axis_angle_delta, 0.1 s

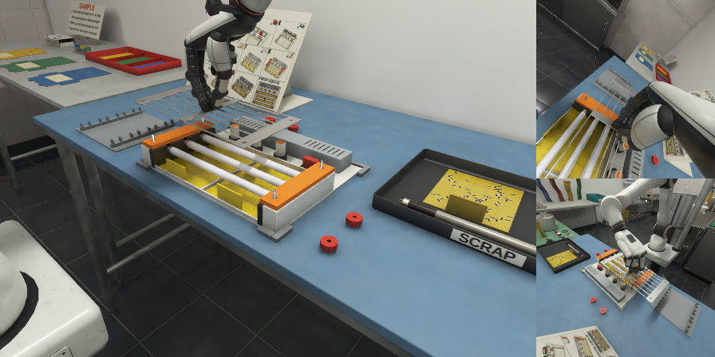R 581 114 131, 1 5 -100, 1 100 5, 11, tips 22 50 176, 33 82 178, 9 82 177, -14 61 79, -31 59 72. Base. Camera 77 -471 380, 66 55 -50, 65 -76 1

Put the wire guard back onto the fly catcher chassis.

position: -2.1 -4.7 0.0; rotation: -0.55 0.73 0.39 1.3; gripper: 0.0; thumb: 0.2 1.9 -0.6; index: -0.2 -1.0 -0.3; middle: -0.1 -0.8 -0.4; ring: 0.0 0.0 0.0; little: 0.1 0.0 0.0
base: 0.0 0.0 0.0
